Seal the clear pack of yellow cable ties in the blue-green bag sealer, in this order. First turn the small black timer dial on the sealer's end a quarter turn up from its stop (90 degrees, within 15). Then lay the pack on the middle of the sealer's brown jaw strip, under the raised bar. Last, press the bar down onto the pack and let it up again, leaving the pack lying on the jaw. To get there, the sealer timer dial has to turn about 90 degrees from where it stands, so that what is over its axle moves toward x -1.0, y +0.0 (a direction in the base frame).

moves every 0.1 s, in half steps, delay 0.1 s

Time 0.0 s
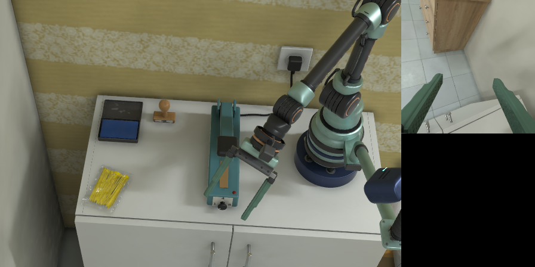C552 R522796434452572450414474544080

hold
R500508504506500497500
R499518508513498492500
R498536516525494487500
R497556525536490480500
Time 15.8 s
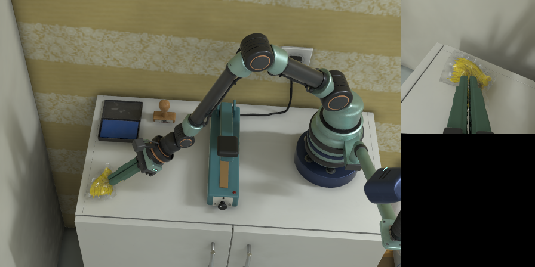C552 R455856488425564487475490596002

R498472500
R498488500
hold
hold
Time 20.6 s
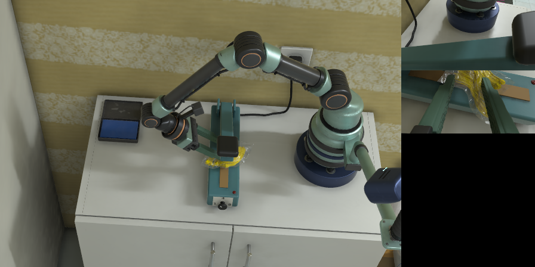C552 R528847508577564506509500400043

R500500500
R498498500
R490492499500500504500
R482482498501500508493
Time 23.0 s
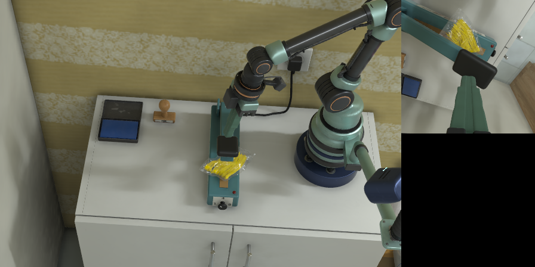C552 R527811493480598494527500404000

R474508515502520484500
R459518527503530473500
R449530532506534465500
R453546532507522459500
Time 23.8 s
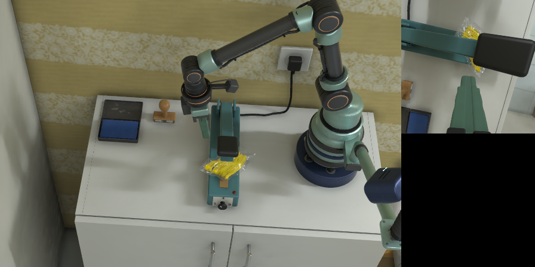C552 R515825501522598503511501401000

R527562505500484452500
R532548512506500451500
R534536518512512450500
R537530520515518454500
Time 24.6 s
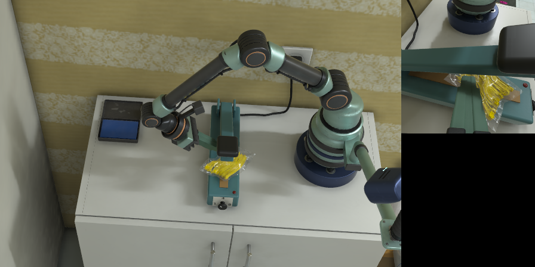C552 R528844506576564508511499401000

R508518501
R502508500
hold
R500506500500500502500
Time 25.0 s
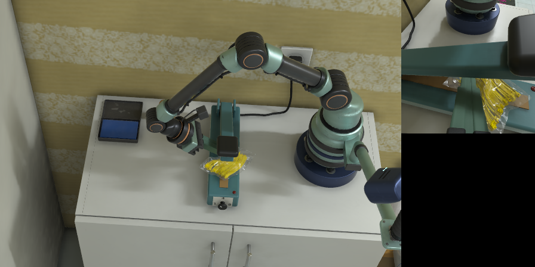C552 R531848506577564508511500401000

hold
hold
R500506500
hold
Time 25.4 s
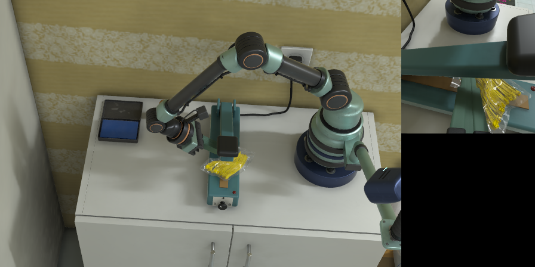C552 R531848506577564508511500401000

hold
hold
hold
hold
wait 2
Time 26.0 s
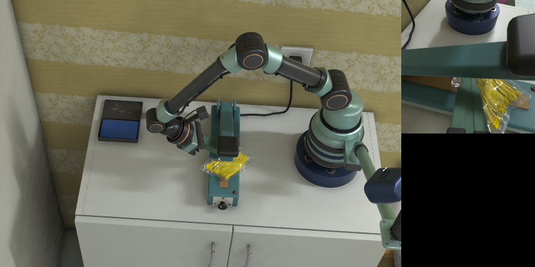C552 R531848506577563508511500401000

hold
hold
hold
hold
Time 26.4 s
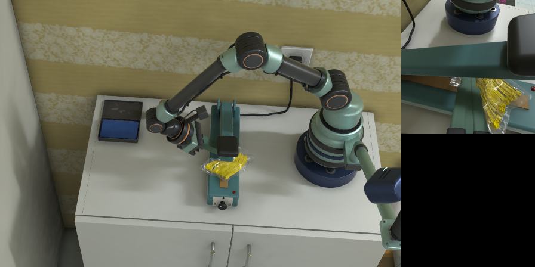C552 R531848506577563508511500401000

hold
hold
hold
hold
hold
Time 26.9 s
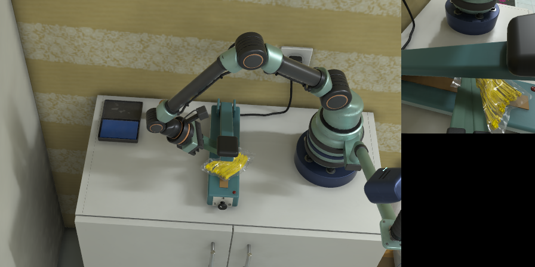C552 R531848506577563508511500401000

hold
hold
R498506500
hold
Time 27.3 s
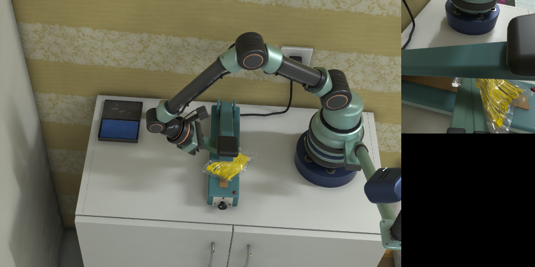C552 R531848506577563508511500401000

hold
hold
hold
hold
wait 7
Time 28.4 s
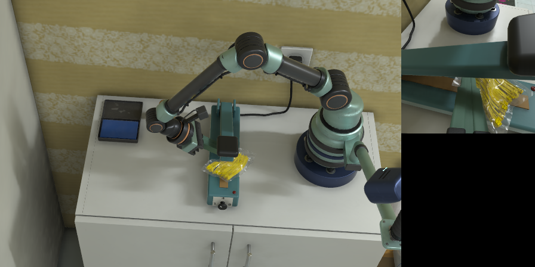C552 R531848506577563508511500401000

hold
hold
hold
hold
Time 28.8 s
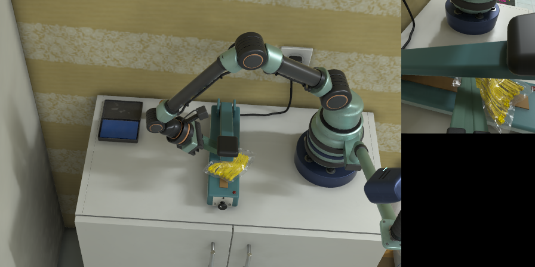C552 R531848506577563508511500401000

hold
hold
hold
R497504506500502502500
R495504513500506502500
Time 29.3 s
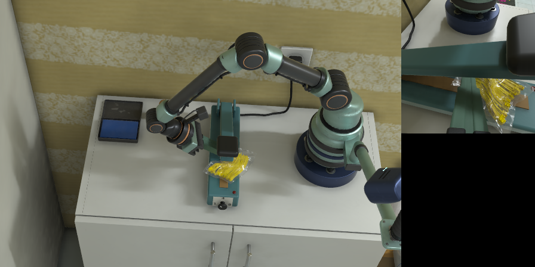C552 R531848506577563508511500401000

R494506521500508502500
R493506527498510502500
R492506531498512502500
R492506531500514502500
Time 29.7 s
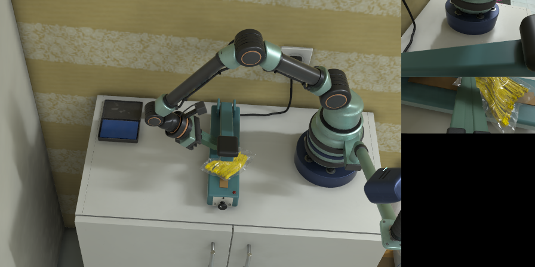C552 R530848510577563504505500400000

R495506523500510504500
R496504515500506504500
R497504506500504502500
R498504502
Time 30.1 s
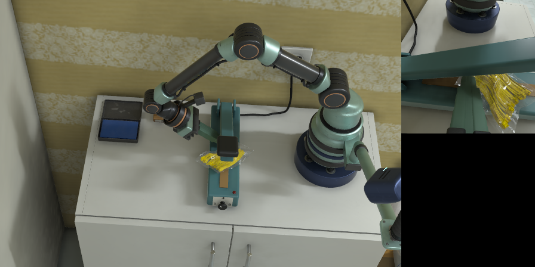C552 R528848515577564498498500400000

hold
hold
hold
hold
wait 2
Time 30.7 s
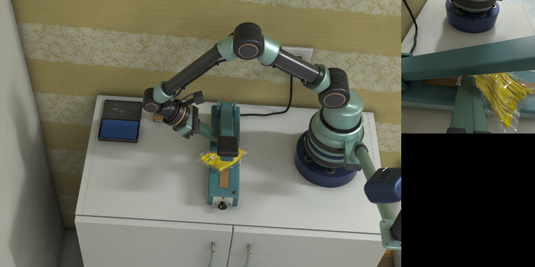C552 R528848515577564498497500400000

hold
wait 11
R501504506500502502500
R499502510500504502500
R497496508500504502500
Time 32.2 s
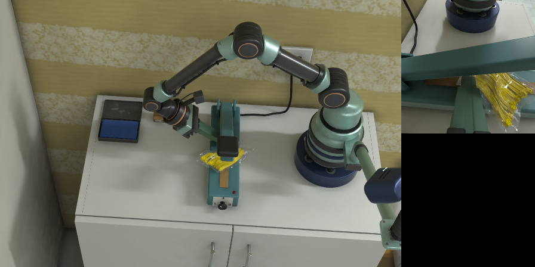C552 R528848516577564497496500400000

R490486503
R470468501501500510500
R452452500502500520500
R456440489504498534500
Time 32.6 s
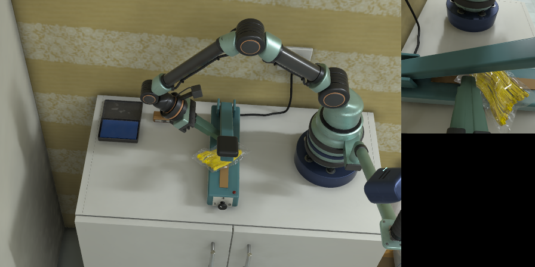C552 R524843517574567496495500400000

R473436479505496544500
R489434473504494550500
R497434470502492550500
R505434469500488550500
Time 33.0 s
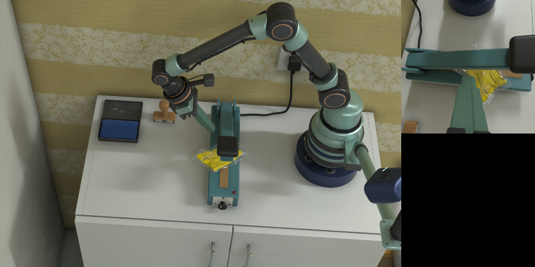C552 R519830513549587501498502400000

R510434467496484551500
R516440460496480551500
R519448454494478551500
R522458449494476549500
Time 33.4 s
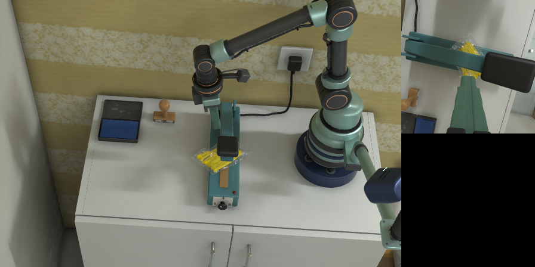C552 R522818504513599502510500400000

R522464447491476547500
R519474454492480537500
R514484464495486525500
R510494479497492510500
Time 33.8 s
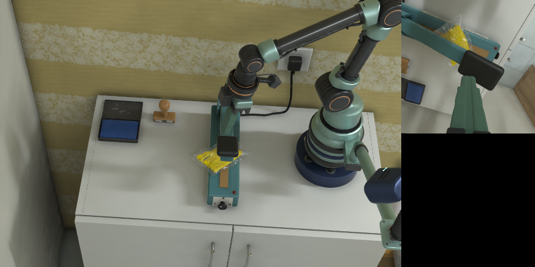C552 R526812495483598496525500403000

hold
hold
R500500498500500500500
hold
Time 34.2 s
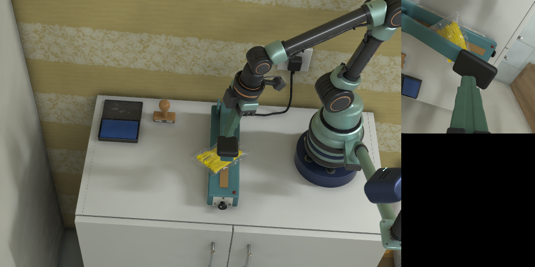C552 R527811493480598494527500404000

hold
R500506496
R499514490500498500500
R500526484500494500500
R499538478500492500500
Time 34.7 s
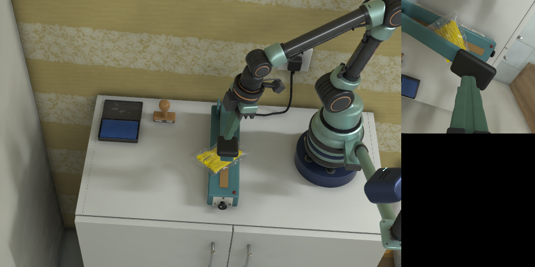C552 R527813492480598494528500404000

R499552472500490500500
R499562470500490500500
R499568472500490500500
R499570476500492500500
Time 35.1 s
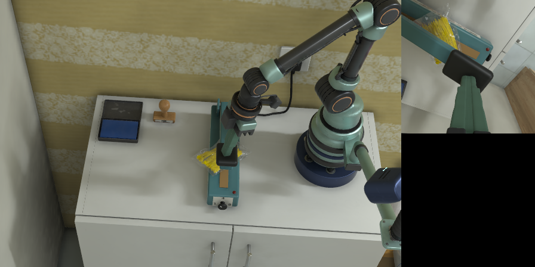C552 R526824487481598493535500406000

R500562482500494500500
R501550488
R501542492500498500500
R501538494500498500500
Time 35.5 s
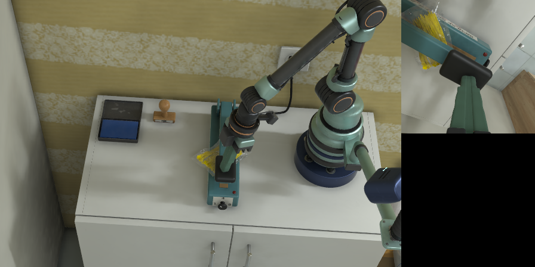C552 R526834484481598492538500408000

R501532494
R502524496
hold
R502516498
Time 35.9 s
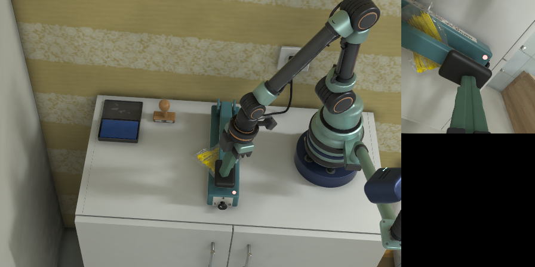C552 R526838483481598492539500408000

hold
hold
hold
hold
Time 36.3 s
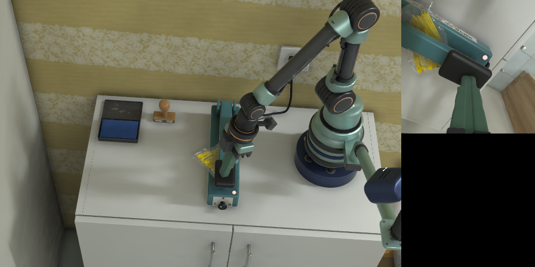C552 R526838483481598492539500408000

hold
R502502500
R502488502
R501464508500502500500
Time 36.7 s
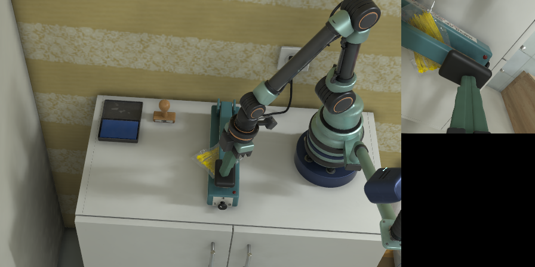C552 R526837483481598492539500408000

R501444512500504500500
R502432520500508500500
R503428526500510500510
R504424532500512500507
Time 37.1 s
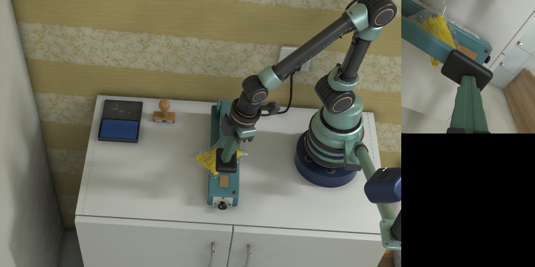C552 R526825486480598493536500407000

R504422532500512500540
R501414512500506500540
R499410492500498500540
R498426486500496500540
